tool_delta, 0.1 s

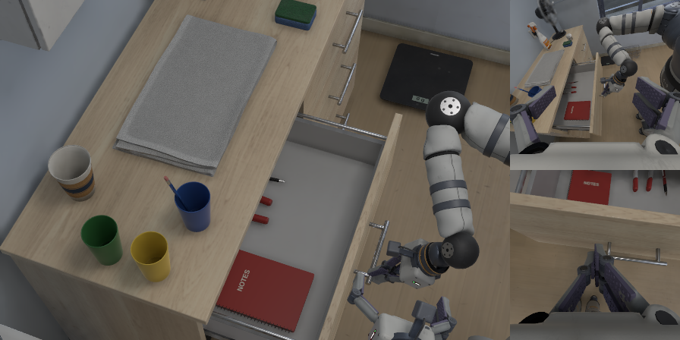R 215 1413 641, -54 83 15, 24 -3 97, 0. L 187 1048 449, 13 48 87, 93 25 -28, 120. Camera 1570, -3 84 54, 100 3 0

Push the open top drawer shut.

R494501506500500500501 L499500501500500500500
